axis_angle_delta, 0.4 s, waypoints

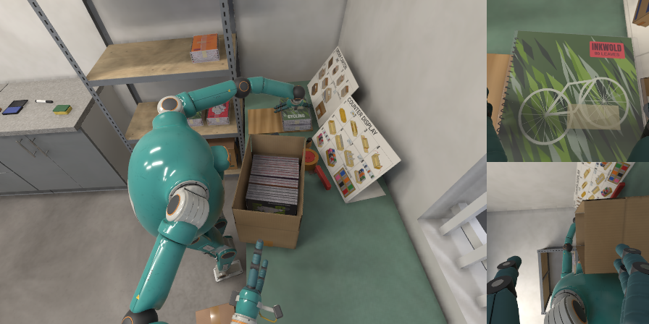R 153 -441 341, 59 81 0, 0 0 -100, 126, tips 0 -75 146, 12 74 146, -12 74 147. L 682 359 60, 19 48 -85, 94 -35 2, 126, tips 0 102 125, 12 -102 129, -12 -103 128. Base. Camera 89 -650 1015, 15 61 -78, 94 -34 -9

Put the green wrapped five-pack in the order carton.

right position: 0.0 0.0 0.0; gripper: 12.6; thumb: 0.0 0.0 0.0; index: 0.0 0.0 0.0; middle: 0.0 0.0 0.0
left position: -4.4 1.4 0.1; rotation: -0.94 0.35 0.00 5.4; thumb: 0.0 0.0 0.0; index: 0.0 0.0 0.0; middle: 0.0 0.1 0.0
base: 0.0 0.0 0.0
